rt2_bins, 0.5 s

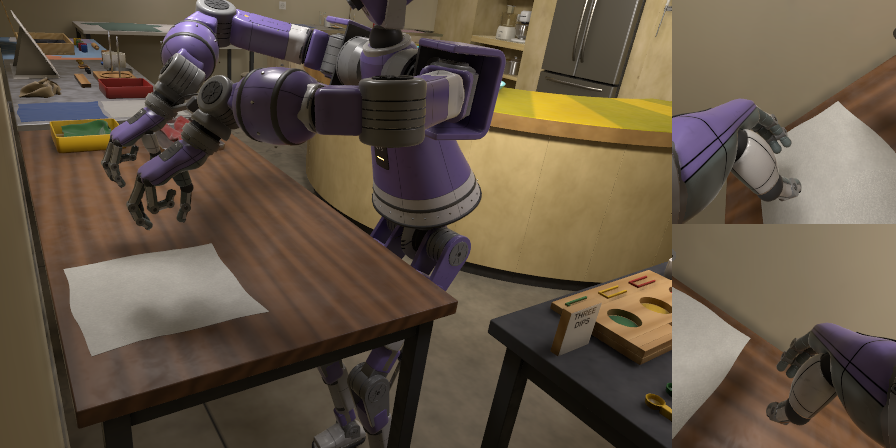R 571 -106 1018, 1 0 -100, 100 0 1, 42, tips 15 18 124, 24 75 125, 6 75 126, -10 40 66. L 571 103 1019, 0 0 -100, -100 0 0, 42, tips 15 -18 124, 24 -75 125, 6 -76 125, -10 -40 66. Base. Camera 782 954 1409, -50 -76 -41, -85 52 8

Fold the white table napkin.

0 128 128 128 128 128 128 143 128 128 128 128 128 128 128 128 128 128 128 128 128 128 128 128 128 128 144 128 128 128 128 128 128 128 128 128 128 128 128 128 147 128
